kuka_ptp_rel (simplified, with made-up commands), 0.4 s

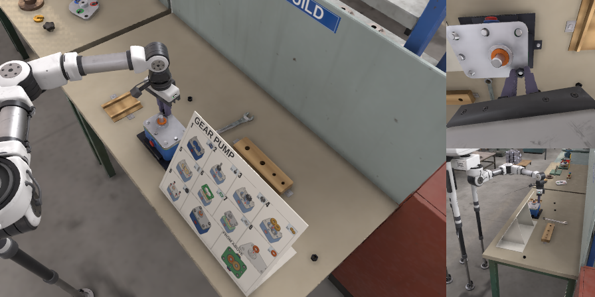R joints -70 92 90 97 87 90 142, 733 191 102, 0 -1 -100, -18 98 -1, 16. Torso joints 668. Base. Camera 372 -506 998, 38 42 -82, 77 -63 3

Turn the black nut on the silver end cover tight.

PTP_REL {A1 0.20, A2 0.12, A3 0.12, A4 -0.09, A5 0.05, A6 0.18, A7 3.74}
GRIP(26.2)
